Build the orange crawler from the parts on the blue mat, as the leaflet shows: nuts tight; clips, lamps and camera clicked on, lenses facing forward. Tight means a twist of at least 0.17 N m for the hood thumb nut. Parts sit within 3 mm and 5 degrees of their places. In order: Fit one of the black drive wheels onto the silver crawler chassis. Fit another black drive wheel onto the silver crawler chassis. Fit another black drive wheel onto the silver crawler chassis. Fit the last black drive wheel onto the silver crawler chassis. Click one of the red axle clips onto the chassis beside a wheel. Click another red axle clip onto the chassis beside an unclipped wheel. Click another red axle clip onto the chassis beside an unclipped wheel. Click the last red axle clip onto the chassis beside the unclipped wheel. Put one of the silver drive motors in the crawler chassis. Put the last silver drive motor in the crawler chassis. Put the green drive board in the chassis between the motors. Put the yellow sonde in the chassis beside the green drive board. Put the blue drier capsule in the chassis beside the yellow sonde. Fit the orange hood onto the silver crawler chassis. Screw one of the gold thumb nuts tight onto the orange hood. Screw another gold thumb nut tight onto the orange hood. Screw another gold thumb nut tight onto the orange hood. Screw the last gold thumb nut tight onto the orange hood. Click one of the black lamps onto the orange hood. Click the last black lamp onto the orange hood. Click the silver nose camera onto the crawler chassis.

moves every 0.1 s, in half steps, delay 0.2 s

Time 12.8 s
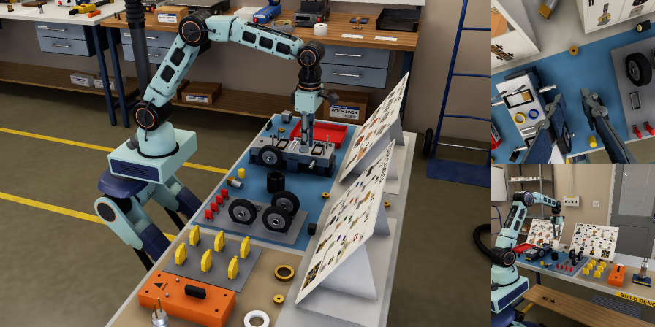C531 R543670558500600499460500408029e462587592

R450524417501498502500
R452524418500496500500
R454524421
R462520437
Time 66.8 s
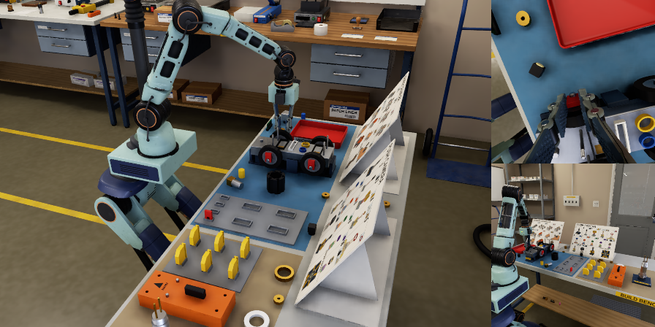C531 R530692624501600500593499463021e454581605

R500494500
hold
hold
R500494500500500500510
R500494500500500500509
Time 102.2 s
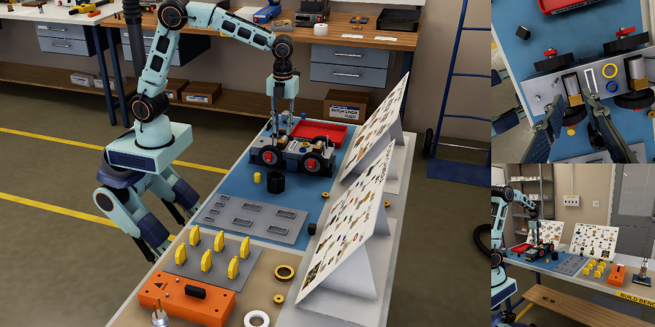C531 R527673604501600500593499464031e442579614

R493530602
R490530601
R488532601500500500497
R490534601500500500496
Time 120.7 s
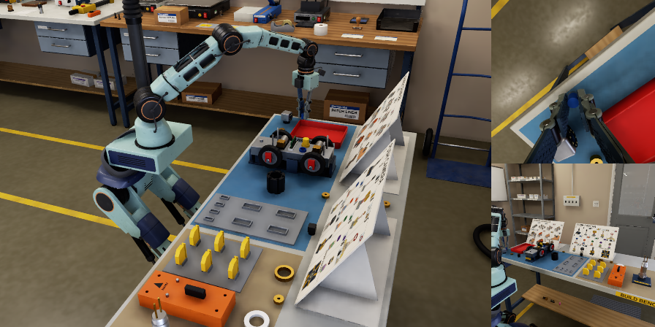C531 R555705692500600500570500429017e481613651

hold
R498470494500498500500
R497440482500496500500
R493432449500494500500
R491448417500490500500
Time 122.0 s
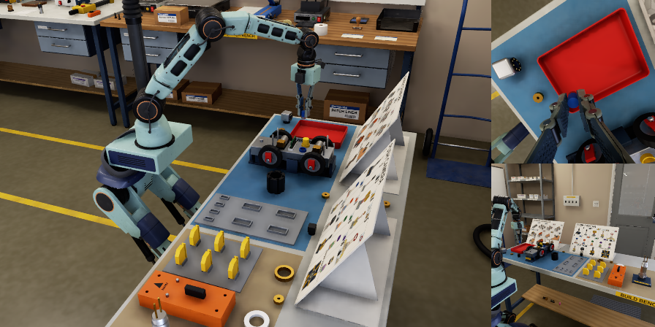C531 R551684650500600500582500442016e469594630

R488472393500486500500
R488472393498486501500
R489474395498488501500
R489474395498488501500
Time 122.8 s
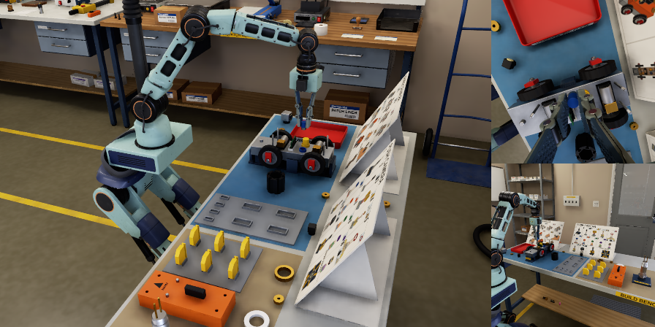C531 R546673602500600500592500460016e459588611

R495540459498494501500
R499546487
R500532500
hold
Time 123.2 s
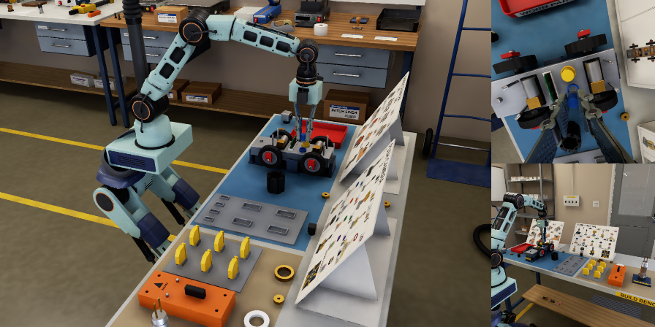C531 R545680591500600500593500464016e460590606

hold
hold
R501512502
R499524503
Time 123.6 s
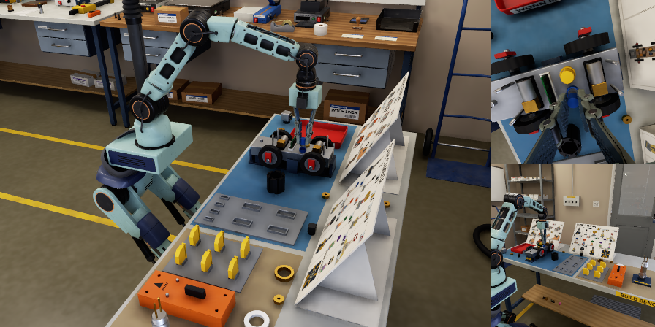C531 R545681591500600500593500464016e460590606

R501528502499500498500
R500520500
R500512500
hold
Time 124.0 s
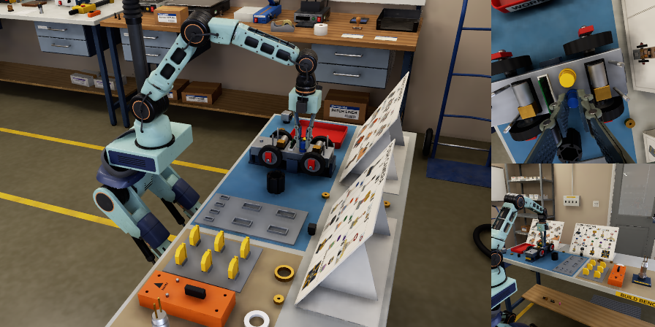C531 R545686592501600499593499464016e461591606

hold
R500506500501500502510
R500506500500500500509
hold
hold
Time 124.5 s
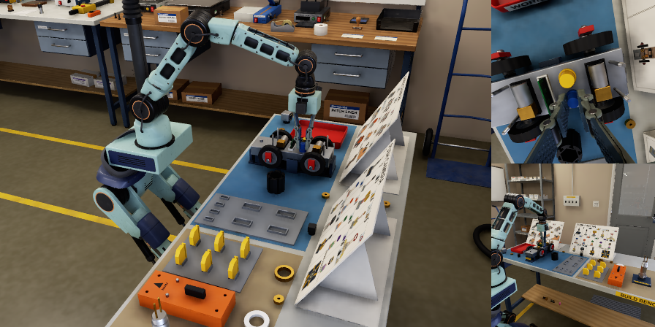C531 R545687592500600499593499464021e461591606

hold
hold
R500474500
R498446501
R489428504
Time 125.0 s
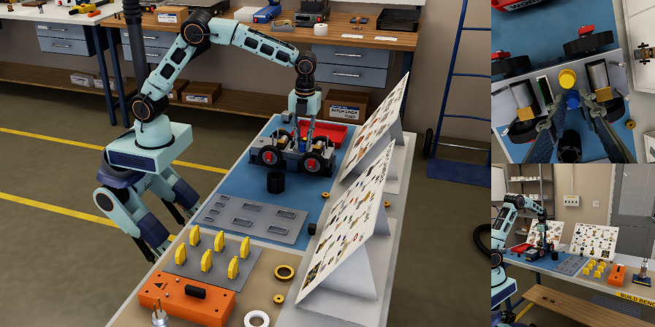C531 R545686592501600499593499464025e460590606

R476432510
R452446519
R431462527
R433474526
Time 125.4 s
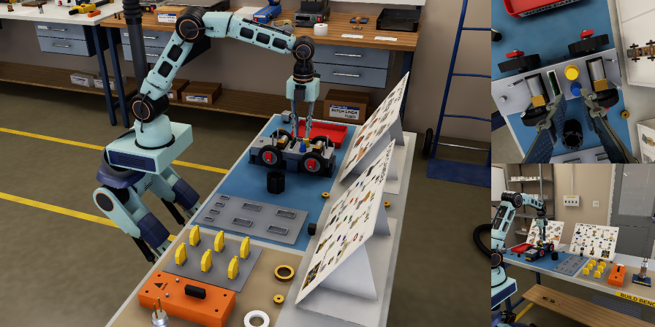C531 R542673593501600499593498464026e456587608

R452482519
R476492510
R493498503
hold
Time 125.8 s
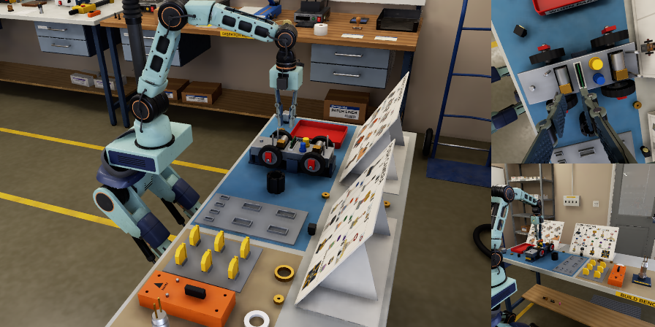C531 R529667598502600499593498464026e442579613

hold
B501500500
B507497500
B519493500
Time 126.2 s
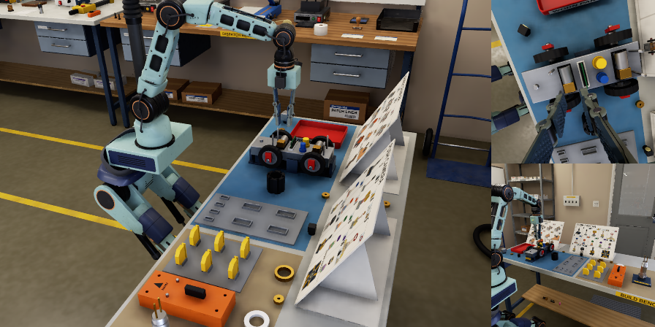C531 R529667598501600499593499464026e443579613

B532489500
B544486500
B552482500
B556480499
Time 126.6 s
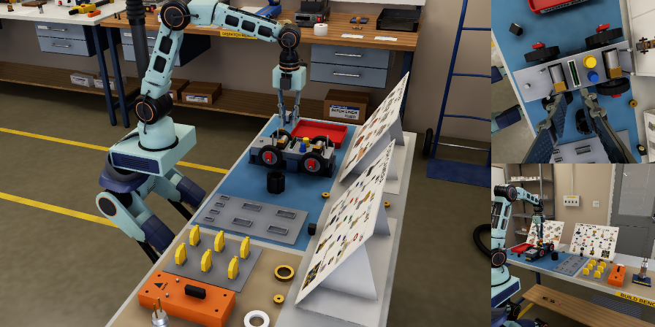C531 R536667591501600499593499464026e452579605

B558480499
B556481500
B550483500
B542485500
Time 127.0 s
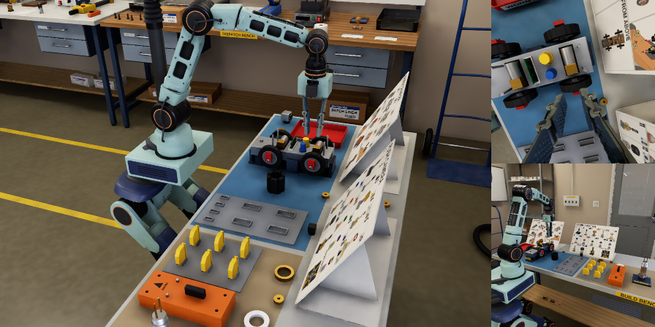C531 R556667574501600500593499464026e472579588

B531489500
B518494500
hold
hold
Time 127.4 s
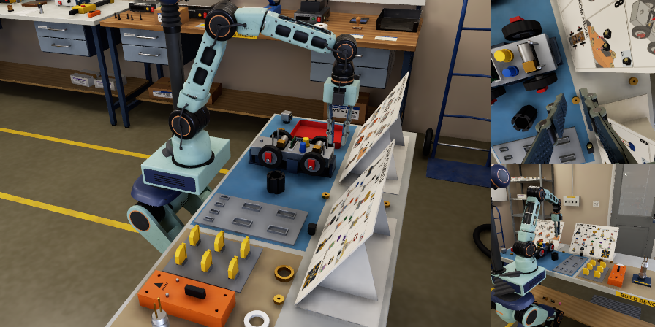C531 R570667562501600500593499464026e484579578

hold
hold
hold
hold
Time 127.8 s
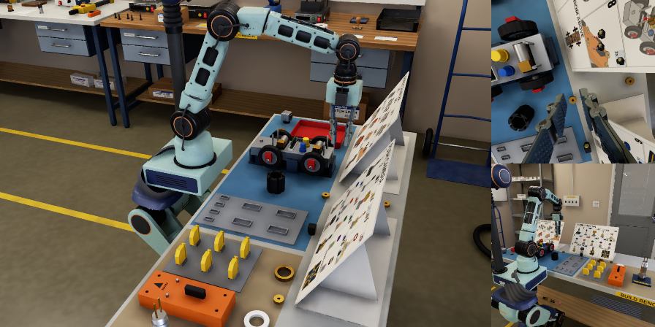C531 R570667562501600500593499464026e484579578

R480504476500508500500
R457508452500518500500
R441510433500524500500
R435512427500528500503
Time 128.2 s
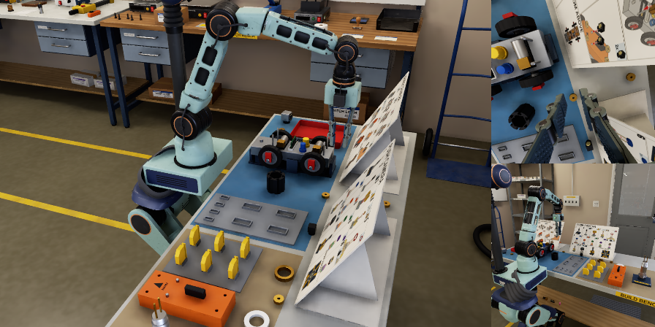C531 R565668557501600499591499458026e481578578

R430514420500530500500
R430512422501528502500
R430512422501528502500
R430514420500530500500
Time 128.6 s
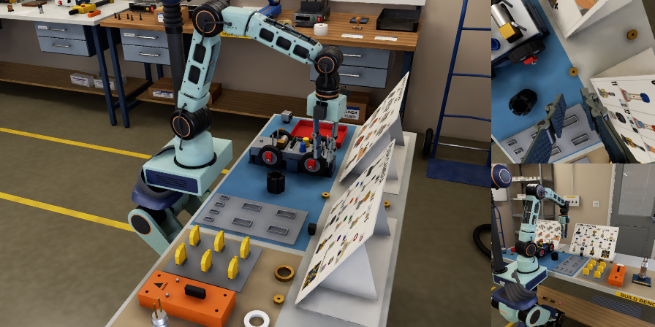C531 R553670543501600499581499442029e475576577

R432512421498528501500
R432512421499528503500
R430512422501530502503
R430514420500530500500
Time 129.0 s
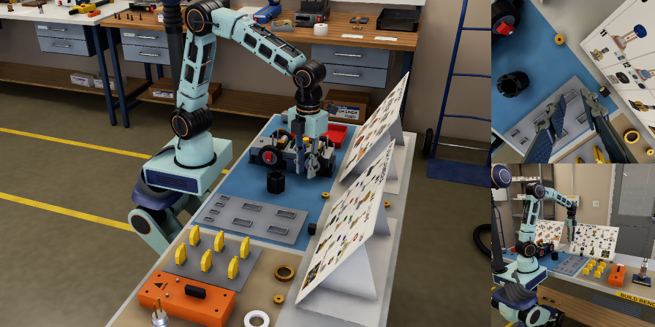C531 R536673523501600500565499424029e470575575

R430514420498530501500
R433514423498528501500
R430514420500528500500
R430512422501528502500
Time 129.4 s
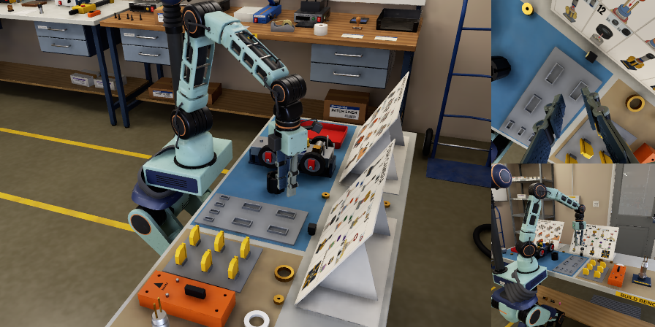C531 R523676508501600500548499413032e469576572

R432512421499530503500
R432512421498530501500
R432512420498530501500
R430512420500528500500
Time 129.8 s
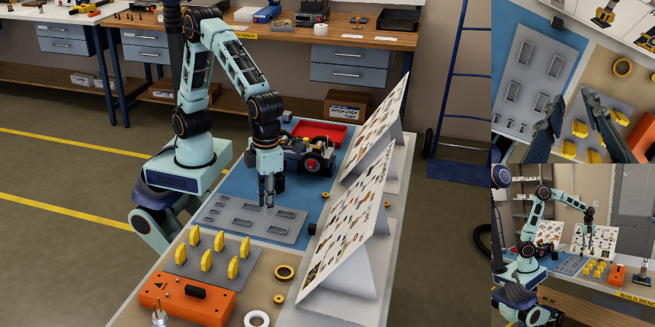C531 R508678491500600500528500404032e469578565

R430514420500528500500
R430514422498528501503
R433514423498530501500
R432512421498530501500
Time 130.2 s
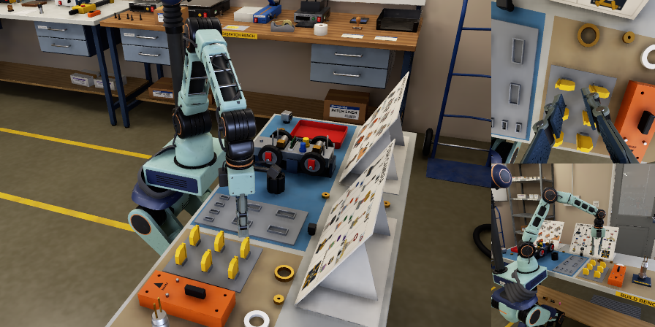C531 R493681473500600501507501400032e470582554

R432512421498528501500
R433512423500528500500
R430514422500528500500
R434514425497528499500
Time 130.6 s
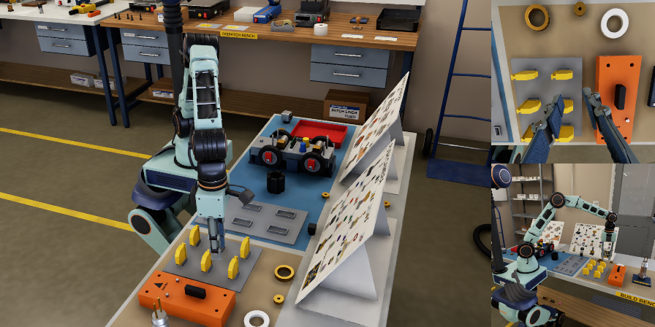C531 R476684454500600501482501402035e468592537

R445510438497522499500
R461506455498516501500
R480504478498508501500
R495502493
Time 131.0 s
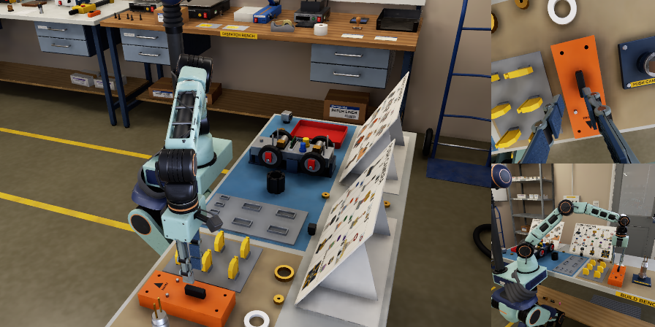C531 R464686440500600501466501406035e464601526

hold
hold
hold
hold
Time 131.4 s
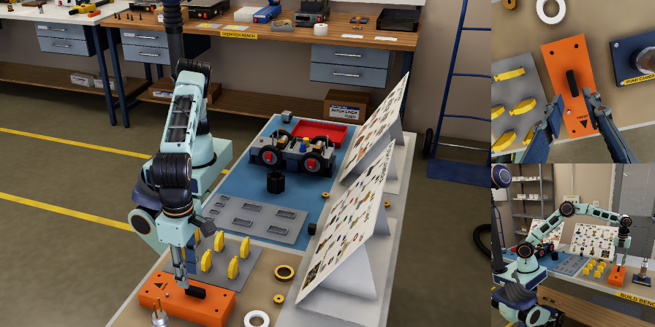C531 R464687439500600500465500406035e464602526

R498498501
hold
hold
hold
R503516497500502500500
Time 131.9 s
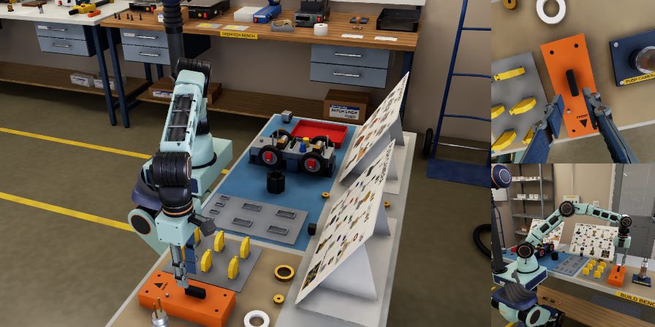C531 R463686439500600500465500406035e464601526

R506532493
R506540493
R502534495
R500532500
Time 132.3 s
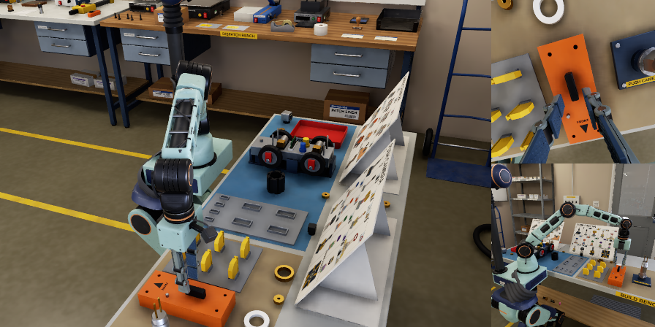C531 R464692438500600500464500407035e464603524

R500526500
R500516500
hold
hold
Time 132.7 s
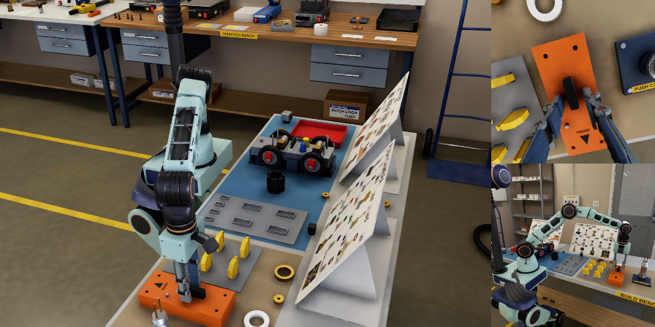C531 R464697438500600500464500407035e465605523

R500500500500500500465
hold
hold
hold
hold
